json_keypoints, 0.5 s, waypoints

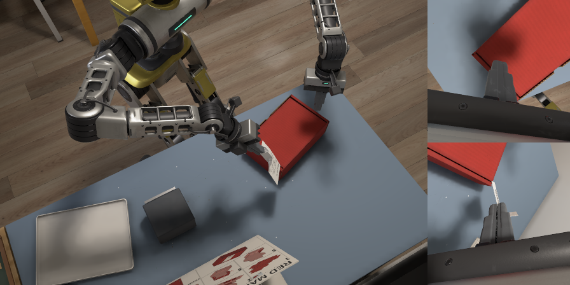R 522 -153 209, 48 38 -79, 61 50 61, 0. L 556 100 162, 13 -21 -97, -85 -53 0, 0. Base. Camera 792 -608 1235, -33 34 -88, 76 65 -4
{"right": {"points": [464.4, -199.5, 303.3, 515.6, -158.4, 202.4, 527.8, -148.3, 214.7]}, "left": {"points": [540.6, 125.0, 278.2, 547.3, 94.9, 161.8, 564.3, 105.5, 161.8]}, "base": [0.0, 0.0, 0.000]}

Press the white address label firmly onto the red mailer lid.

{"right": {"points": [388.0, -97.5, 257.6, 485.5, -66.7, 194.0, 494.2, -63.9, 211.8]}, "left": {"points": [540.7, 125.0, 278.7, 547.4, 94.9, 162.3, 564.4, 105.5, 162.3]}, "base": [0.0, 0.1, 0.000]}
